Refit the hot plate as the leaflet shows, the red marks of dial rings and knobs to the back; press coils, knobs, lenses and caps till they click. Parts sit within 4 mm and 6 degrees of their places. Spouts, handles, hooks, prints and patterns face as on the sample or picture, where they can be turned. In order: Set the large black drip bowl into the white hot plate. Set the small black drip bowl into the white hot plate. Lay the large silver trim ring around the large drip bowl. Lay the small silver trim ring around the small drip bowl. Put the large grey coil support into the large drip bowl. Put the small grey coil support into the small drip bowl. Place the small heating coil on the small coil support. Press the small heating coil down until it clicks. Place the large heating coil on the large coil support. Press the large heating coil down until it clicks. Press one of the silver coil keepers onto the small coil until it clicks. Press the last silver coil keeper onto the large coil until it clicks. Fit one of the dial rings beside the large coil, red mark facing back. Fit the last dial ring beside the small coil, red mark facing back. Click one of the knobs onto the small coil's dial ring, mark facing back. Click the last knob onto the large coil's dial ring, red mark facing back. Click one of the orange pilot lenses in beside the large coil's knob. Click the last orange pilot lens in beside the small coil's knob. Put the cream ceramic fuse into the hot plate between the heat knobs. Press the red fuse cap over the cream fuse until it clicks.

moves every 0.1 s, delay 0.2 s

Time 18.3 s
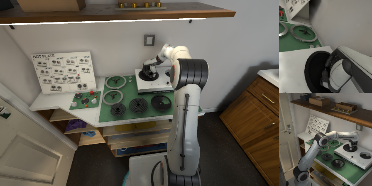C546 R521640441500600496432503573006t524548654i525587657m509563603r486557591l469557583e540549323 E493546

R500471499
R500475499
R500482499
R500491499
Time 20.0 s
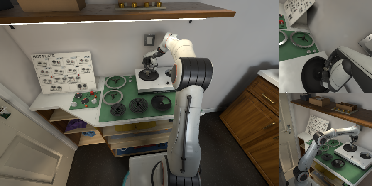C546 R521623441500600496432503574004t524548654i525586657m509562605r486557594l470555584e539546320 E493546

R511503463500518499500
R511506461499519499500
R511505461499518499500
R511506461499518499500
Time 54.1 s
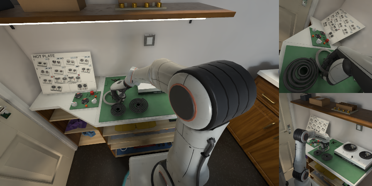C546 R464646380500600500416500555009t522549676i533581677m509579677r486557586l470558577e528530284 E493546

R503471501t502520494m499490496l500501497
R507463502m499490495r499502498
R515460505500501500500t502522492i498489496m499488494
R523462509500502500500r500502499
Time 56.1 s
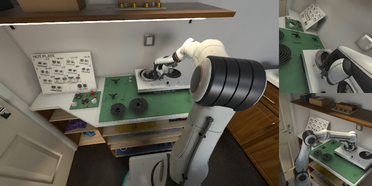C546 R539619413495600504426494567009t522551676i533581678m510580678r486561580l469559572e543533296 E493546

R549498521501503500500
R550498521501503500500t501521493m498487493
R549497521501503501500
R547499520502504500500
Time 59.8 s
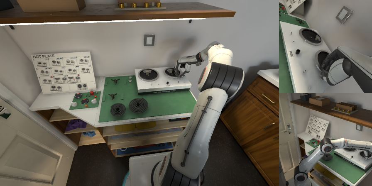C546 R583629433496600505434493575012t521548676i534582678m509581678r486561580l469559572e563551319 E493546

Rt500494500i500506500m500507500r500499502l500499502
Rt501493500i500506500m500508500r500496504
Rr500498508l501497507
Rt501496501r500499506l501498504
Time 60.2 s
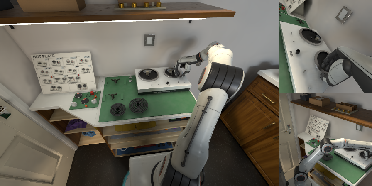C546 R583629433496600505434493575020t521545676i534587678m508586678r486560581l469559573e563551319 E493546

Ri500501500r500500504l501498507
Rr500500503l501499506
R499499499r500500503
Rr500500503
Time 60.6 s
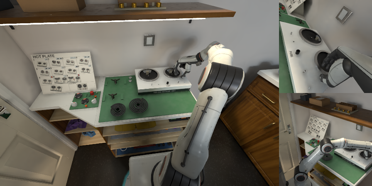C546 R583629433496600505434493575028t521541676i534590678m508590678r486558588l469556579e563551319 E493546

R500497499r500500503l500500501
R500491498r500500503l500500501
R498483498t500501500
R492474499t500503500
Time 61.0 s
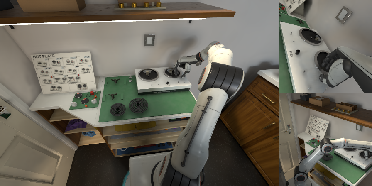C546 R583628433496600505434493575029t522540677i534590678m508590678r486557592l470555584e563551319 E493546

R484470499499498499500t499500500i500503500m500503500
R468479499499497499500
R452491500499496500500t500498500
R446500500500495500500
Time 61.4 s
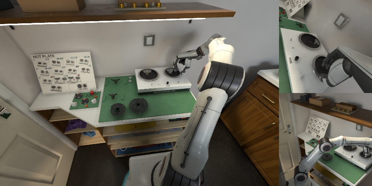C546 R580619433496600505433494574028t522542677i534591678m509591678r486558594l469555585e561549317 E493546

R445501499500495499500
R446501498500495499500
R446500499500495500500
R446501500500495500500
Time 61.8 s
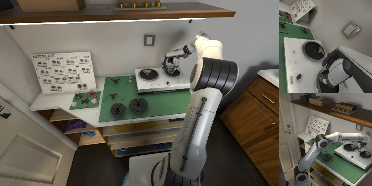C546 R559618434497600504428495570032t521540677i534593678m509593678r486558594l469555585e553545315 E493546

R446501499499495500500
R447501499499495500500
R447500499500495501500
R446501499500495501500
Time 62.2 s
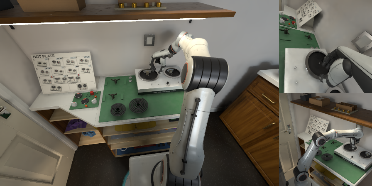C546 R532619434498600502423497563032t521540677i534593678m509593678r486558594l469555585e545542314 E493546

R446501499500495500500
R447501500500495500500
R447501500501495500500
R448501499500495500500
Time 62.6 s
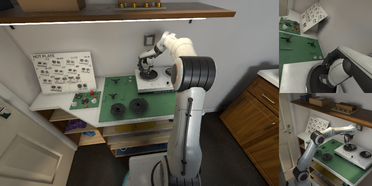C546 R509619434499600501418498557032t521540677i534593678m509593678r486558594l469555585e538543315 E493546

R447501499500495501500
R447501500500495501500
R447502499500495500500
R447501499500495500500
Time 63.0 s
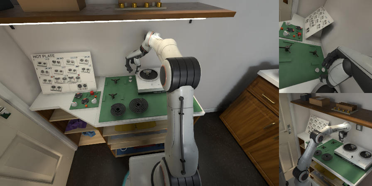C546 R485620434499600500414499551032t521540677i534593678m509593678r486558594l469555585e530545319 E493546

R448501499501495501500
R450504499501495501500
R453508499500496501500
R465517500500497501500
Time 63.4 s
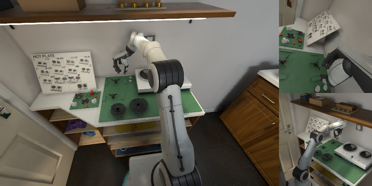C546 R462621434500600500410500544032t521540677i534593678m509593678r486558594l469555585e522550324 E493546

R479524500
R492522500501499501500
R499516499
R502507499
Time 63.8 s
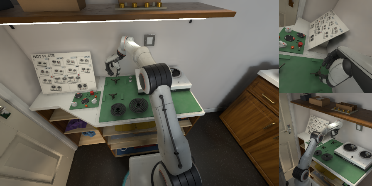C546 R448630434500600499408501540032t521540677i534593678m509593678r486558594l469555585e515556328 E493546

hold
hold
hold
hold
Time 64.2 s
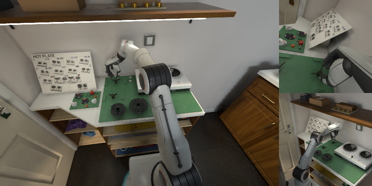C546 R448633434500600500408500540032t521540677i534593678m509593678r486558594l469555585e514557328 E493546

R502499500
R503498500
R503498499
hold
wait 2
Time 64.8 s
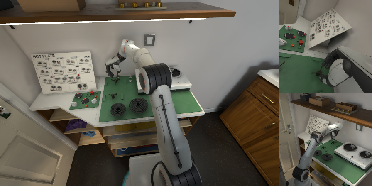C546 R449633434500600500408500540032t521540677i534593678m509593678r486558594l469555585e515556328 E493546

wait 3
R501505500499500500500
R501511500
R501515500
R501513499
R501512499
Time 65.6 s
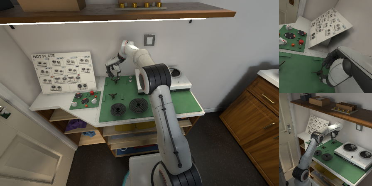C546 R449635435500600499408500540032t521540677i534593678m509593678r486558594l469555585e514558329 E493546

R501510499
R501505499
hold
hold
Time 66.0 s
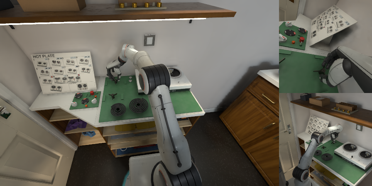C546 R449641435500600499408500540032t521540677i534593678m509593678r486558594l469555585e514559330 E493546

Rt500504500i500498500m500497500
Rt500506500i500496500m500495500
Rt500506500i500496500
Rt500505500i500495500m500495500
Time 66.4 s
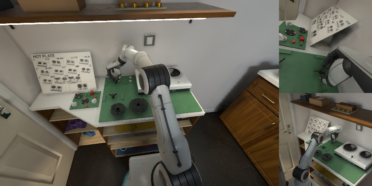C546 R449641435500600499408500540031t522540677i534593678m509593678r486558594l469555585e514558330 E493546

Rt500505500i500496500m500495500
Rt500505500i500495500m500495500
Rt500505500i500495500m500495500
Rt499500500i500495500m501500500
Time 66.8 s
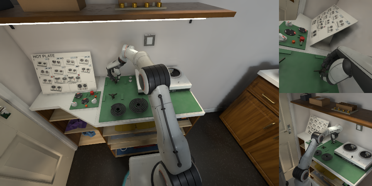C546 R449641435500600499408500540019t522547677i534588678m508587678r486558594l469555585e514558330 E493546

Rt500504498i500499499m500499499
Rt501510497i499498499m500496498r500500497l501501497
Rt502515495i499496498m499493497r500500496l501501496
Rt501511497m500495498r500500496
